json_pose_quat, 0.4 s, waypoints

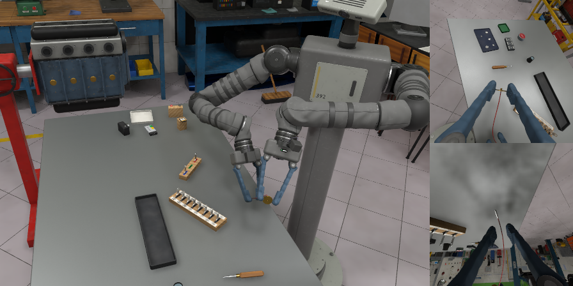R 511 -192 41, 54 41 -73, -66 75 -7, 24. L 657 -126 179, 60 -6 -79, 15 -97 19, 27. Camera 1464 -39 878, -80 -25 -55, -33 94 4
{"right": {"position": [0.511, -0.192, 0.041], "rotation": [0.352, -0.339, 0.867, 0.099], "gripper": 0.024}, "left": {"position": [0.657, -0.126, 0.179], "rotation": [0.067, 0.942, 0.103, 0.313], "gripper": 0.027}}

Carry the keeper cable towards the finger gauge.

{"right": {"position": [0.511, -0.192, 0.040], "rotation": [0.348, -0.337, 0.869, 0.099], "gripper": 0.000}, "left": {"rotation": [0.067, 0.943, 0.097, 0.312], "gripper": 0.021}}
